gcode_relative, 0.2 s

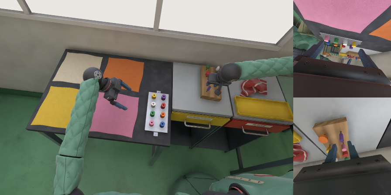R 657 16 957, 33 -11 -94, 31 95 0, 34. L 631 516 963, -22 -67 -70, 95 -31 0, 110. Base. Camera 196 549 1709, 49 -16 -86, -19 -98 7

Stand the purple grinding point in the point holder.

T1 G91 G1 X-0.7 Y0.5 Z-18.7
